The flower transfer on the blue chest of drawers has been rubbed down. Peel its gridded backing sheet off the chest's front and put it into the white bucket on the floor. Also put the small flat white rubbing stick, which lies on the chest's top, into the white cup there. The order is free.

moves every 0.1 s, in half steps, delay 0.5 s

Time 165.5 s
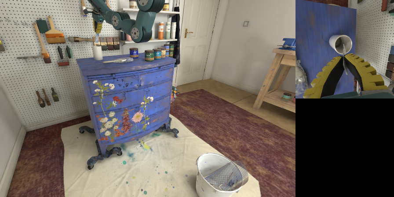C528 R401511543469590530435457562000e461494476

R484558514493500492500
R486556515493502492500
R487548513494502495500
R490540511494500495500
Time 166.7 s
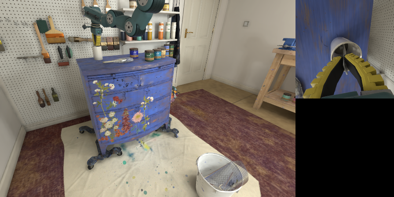C528 R394536550483597517430476568000e452491484

hold
hold
R500496500
R504480497
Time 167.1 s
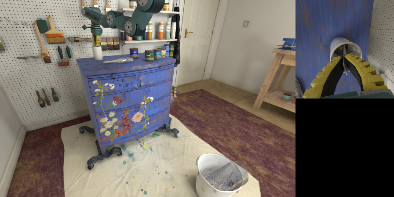C528 R394536550483597517430476568000e452492484

R508462493
R509454491
R513454487502500501500
R523450476507500508500
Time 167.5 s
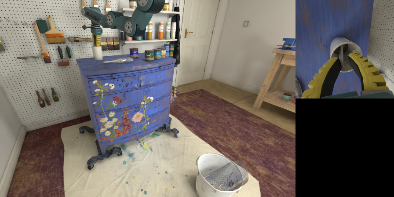C528 R394536550483597517430476568017e452492484

R536446464512500512500
R545446458514500516500
R545446460516500517500
R529468472511500510500
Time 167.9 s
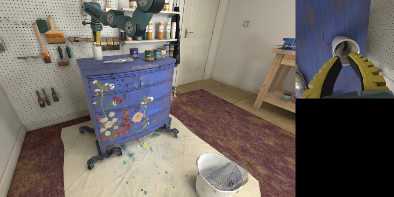C528 R396528549482597517430475567017e452491484

hold
hold
hold
R500500500
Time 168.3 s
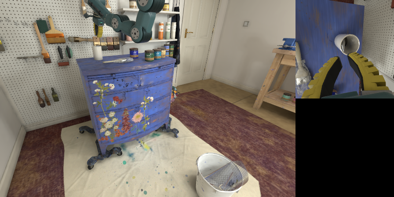C528 R405514540471591528434459564017e463499474

hold
hold
hold
hold
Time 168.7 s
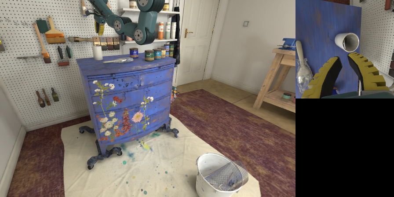C528 R406513539470591530435458563017e464500473

hold
hold
hold
hold
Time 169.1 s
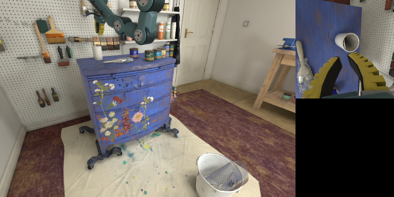C528 R406513539470591529435458563017e464500473

hold
hold
hold
hold
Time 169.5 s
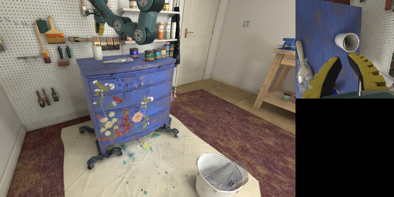C528 R406513539470591529435458563017e464500473

done
